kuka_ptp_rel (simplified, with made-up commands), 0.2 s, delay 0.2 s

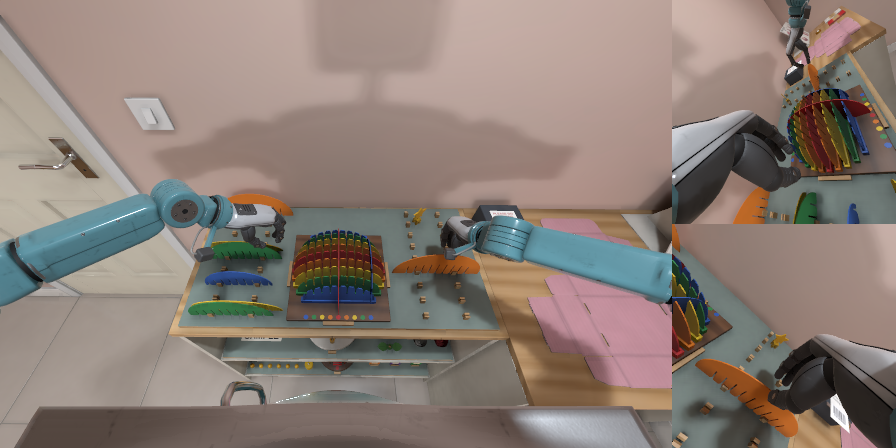R joints 52 56 -84 100 24 -49 70, 473 -286 144, 0 0 -100, 100 -2 0, 17, tips 15 31 124, 21 63 126, 4 63 126. L joints 51 49 -70 99 74 -41 -18, 459 156 203, 6 -7 -100, -51 86 -9, 20, tips 15 -29 124, 22 -65 126, 4 -64 125. Torso joints 476. Base. Head 0 52. Camera 100 0 725, 62 0 -79, 0 -100 0

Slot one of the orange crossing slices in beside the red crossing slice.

R: PTP_REL {A1 0.02, A2 0.03, A3 0.01, A4 0.06, A5 0.01, A6 -0.04, A7 0.00}
R: GRIP(17.6)
L: PTP_REL {A1 -2.11, A2 6.18, A3 1.13, A4 1.45, A5 0.55, A6 4.12, A7 2.72}
